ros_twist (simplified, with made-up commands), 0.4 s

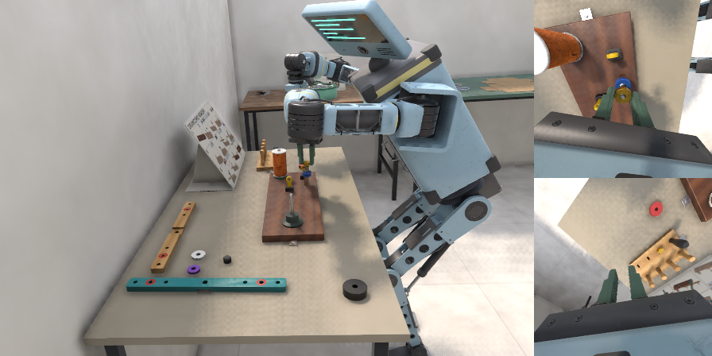R 411 -340 211, 0 1 -100, 50 87 1, 20. L 387 37 117, 0 0 -100, -93 38 0, 29. Base. Camera 420 1377 617, 8 -92 -38, -100 -5 -7

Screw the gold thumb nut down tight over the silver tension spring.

right_twist: {linear: {x: 0.000, y: 0.000, z: 0.000}, angular: {x: 0.00, y: 0.00, z: 0.00}}
right_gripper: {position: 0.020}
left_twist: {linear: {x: 0.000, y: 0.000, z: 0.000}, angular: {x: 0.00, y: 0.00, z: -0.54}}
left_gripper: {position: 0.000}
cmd_vel: {linear: {x: 0.000, y: 0.000}, angular: {z: 0.000}}
